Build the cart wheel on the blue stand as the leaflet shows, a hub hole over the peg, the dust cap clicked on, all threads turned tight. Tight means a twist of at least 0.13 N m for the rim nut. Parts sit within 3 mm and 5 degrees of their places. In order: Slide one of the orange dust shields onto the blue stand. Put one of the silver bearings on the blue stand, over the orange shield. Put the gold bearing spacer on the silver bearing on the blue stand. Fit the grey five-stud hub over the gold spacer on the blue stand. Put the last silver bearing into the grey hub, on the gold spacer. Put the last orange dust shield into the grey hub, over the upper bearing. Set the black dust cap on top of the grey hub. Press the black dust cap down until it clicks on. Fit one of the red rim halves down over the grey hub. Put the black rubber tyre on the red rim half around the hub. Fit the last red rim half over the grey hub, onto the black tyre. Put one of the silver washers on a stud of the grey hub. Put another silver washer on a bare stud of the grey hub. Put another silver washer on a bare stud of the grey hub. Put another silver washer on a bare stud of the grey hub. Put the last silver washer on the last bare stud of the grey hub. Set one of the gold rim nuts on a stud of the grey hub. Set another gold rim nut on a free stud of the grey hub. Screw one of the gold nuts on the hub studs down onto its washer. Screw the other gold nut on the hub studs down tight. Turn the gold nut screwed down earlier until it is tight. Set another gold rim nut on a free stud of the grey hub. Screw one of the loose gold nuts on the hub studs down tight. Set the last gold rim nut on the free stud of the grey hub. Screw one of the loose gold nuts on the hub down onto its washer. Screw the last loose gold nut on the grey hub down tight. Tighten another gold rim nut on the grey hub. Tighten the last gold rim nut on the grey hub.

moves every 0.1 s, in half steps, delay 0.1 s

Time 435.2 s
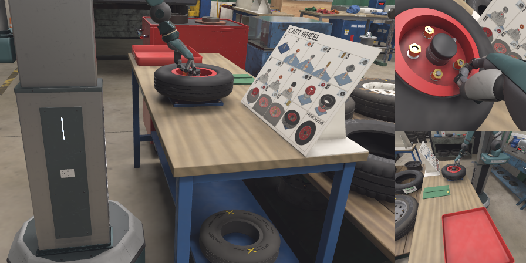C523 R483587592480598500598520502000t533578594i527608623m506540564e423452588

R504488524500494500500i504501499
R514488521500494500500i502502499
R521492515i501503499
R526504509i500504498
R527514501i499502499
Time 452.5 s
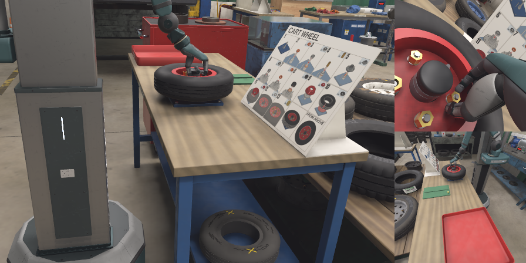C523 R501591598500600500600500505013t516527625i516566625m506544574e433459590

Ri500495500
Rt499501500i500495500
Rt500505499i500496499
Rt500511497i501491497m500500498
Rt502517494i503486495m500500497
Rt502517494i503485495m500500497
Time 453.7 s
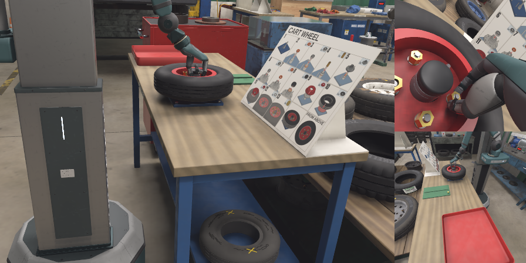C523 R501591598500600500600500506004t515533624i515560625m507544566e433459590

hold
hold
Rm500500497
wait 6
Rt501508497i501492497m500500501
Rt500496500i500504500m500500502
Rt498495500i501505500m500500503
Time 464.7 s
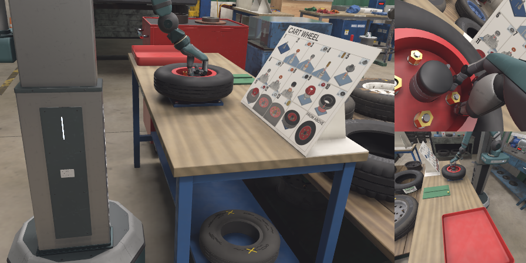C523 R501591598500600500600500505000t503536624i528557625m507544571e433459590

Rt513515497i493485494
Rt513508499i495490497
hold
hold
hold
Rt512509498i497490496
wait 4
Rt507510498i497491496
Rt501501500i501499499
Rt497496500i504505500
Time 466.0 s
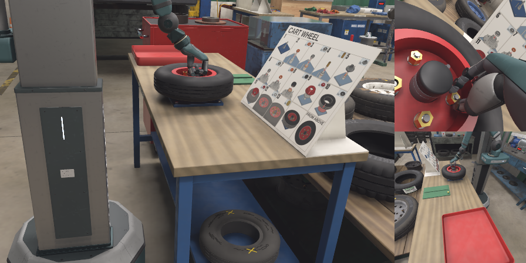C523 R501591598500600500600500506000t504538624i525555625m507544571e433459590

Rt498495500i502506500
Rt503493500i498507500
Rt508493500i492506500
Rt511494500i489505500
Rt499501500i501500500
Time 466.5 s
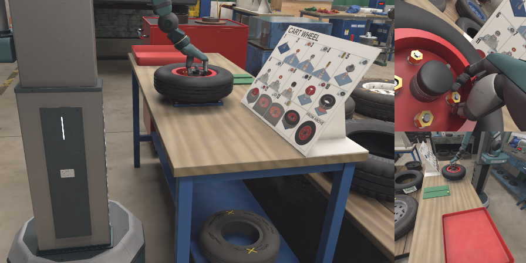C523 R501591598500600500600500505010t510529624i520564625m507544571e433459590

Rt501500500i498501500m500500502
Rt504499500i497501500m499499503
hold
R500490500t504497500i496502500
R500472500
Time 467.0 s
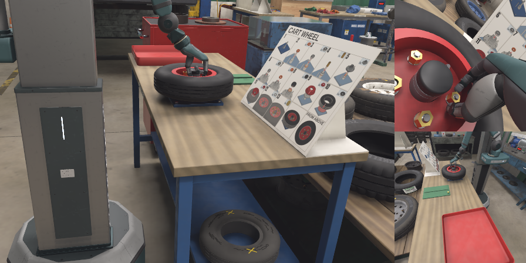C523 R501590598500600500600500505012t515528624i516566625m506543574e433459590

R500456500
R500454500
R500464500
hold
hold
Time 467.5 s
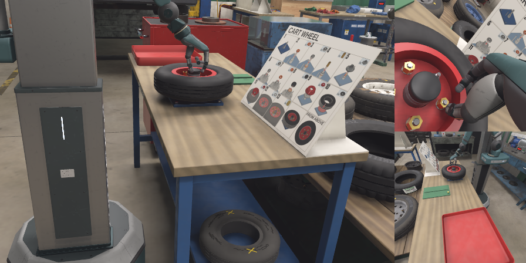C523 R501581598500600500600500505014t515527624i516567625m506543574e426453590

hold
hold
R499480517500496500500t500498500i499502500
R501462540500490500500
R503456572500484500500
R506468598500478500500
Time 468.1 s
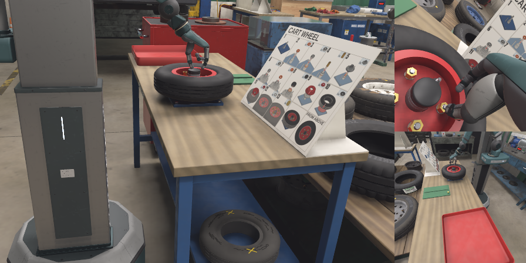C523 R501577601500600500600500509015t515526624i515568625m506543574e423452591

R507482614500476500500
R505494620500474500500
R504502622500476500500
R504510622500476500500
R504518622502478501500
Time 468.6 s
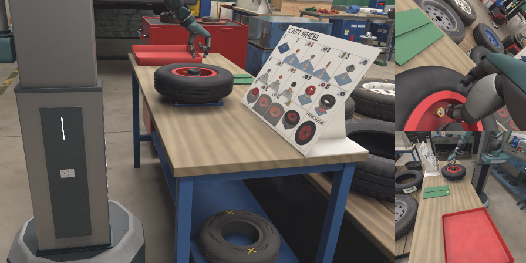C523 R503573631500600499595500531016t515525624i515569625m506543574e424454603

R505522620502478501500
R504526619501480498500
R502530618501480498500
R503536616501482498500
R505540615500482500500
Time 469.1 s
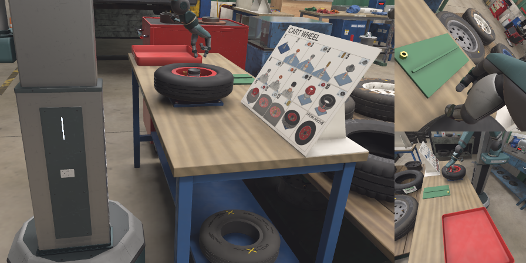C523 R505580660500600499588500548016t515525624i515569625m506543574e430463617

R503546611500484500500
R502550608501486498500
R502556602501486498500
R502556592501488498500
R503546569501492498500
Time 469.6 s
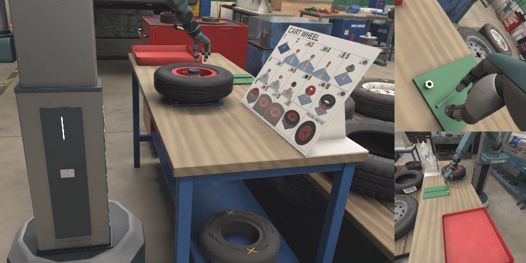C523 R506592687500600499580501560016t515525624i515569625m506543574e436479631

R502532545501496498500
R499516523501498498500
hold
hold
hold
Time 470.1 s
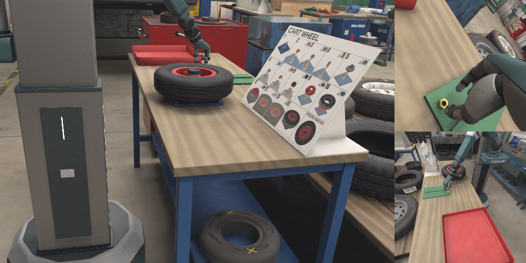C523 R506598696500600500578500563016t515525624i515569625m506543574e437485635

R501526498
R504550498
R504556498
R503542500
R500524500
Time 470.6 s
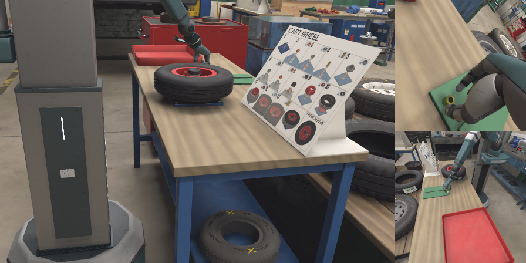C523 R507607696500600500578500563016t515525624i515569625m506543574e439491636

hold
hold
hold
Rt500505500i500496500
hold
hold
